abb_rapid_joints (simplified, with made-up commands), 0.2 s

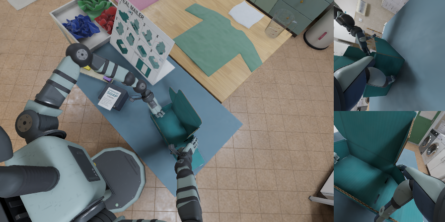R joints 130 31 19 119 6 14 0, 489 -148 920, -8 49 -87, 98 -14 -17, 81, tips 1 -22 96, 19 121 81, 4 128 85, -15 121 82. L joints 106 31 36 95 -6 -20 -119, 510 71 875, 30 -19 -94, 15 98 -15, 4, tips 11 -36 103, 18 -52 104, 3 -52 104, -11 -53 102. Torso joints 745. Base. Camera 310 -179 1814, 25 23 -94, 79 -61 6
T_ROB_R: MoveAbsJ [129.7,31.1,18.6,118.7,6.3,14.1,-0.3], v10, fine, tool0;
T_ROB_R: g_MoveTo 80.6;
T_ROB_R: Set_thumb [0.6,-22.0,96.0];
T_ROB_R: Set_index [19.1,120.8,80.7];
T_ROB_R: Set_middle [3.7,128.1,85.3];
T_ROB_R: Set_ring [-14.7,121.4,82.1];
T_ROB_L: MoveAbsJ [105.8,31.2,36.5,94.6,-5.6,-19.9,-118.8], v10, fine, tool0;
T_ROB_L: g_MoveTo 3.5;
T_ROB_L: Set_thumb [11.3,-35.9,103.1];
T_ROB_L: Set_index [17.8,-51.6,104.1];
T_ROB_L: Set_middle [3.2,-52.4,104.0];
T_ROB_L: Set_ring [-10.6,-52.8,102.0];
Set_torso [744.6];
Set_base [0.0,0.0,0.0];

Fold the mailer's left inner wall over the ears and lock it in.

T_ROB_R: MoveAbsJ [130.4,31.0,18.6,117.9,6.5,12.5,-0.3], v30, fine, tool0;
T_ROB_R: Set_thumb [-0.5,-21.2,96.2];
T_ROB_R: Set_index [18.1,120.8,80.7];
T_ROB_R: Set_middle [4.7,128.1,85.3];
T_ROB_R: Set_ring [-14.5,121.4,82.5];
T_ROB_L: MoveAbsJ [104.2,31.2,35.8,94.0,-6.4,-19.6,-120.5], v50, fine, tool0;
T_ROB_L: g_MoveTo 0.0;
T_ROB_L: Set_thumb [10.3,-35.9,103.1];
T_ROB_L: Set_index [17.8,-50.6,104.1];
T_ROB_L: Set_middle [3.2,-51.4,104.0];
T_ROB_L: Set_ring [-10.6,-51.8,102.0];
Set_torso [743.3];
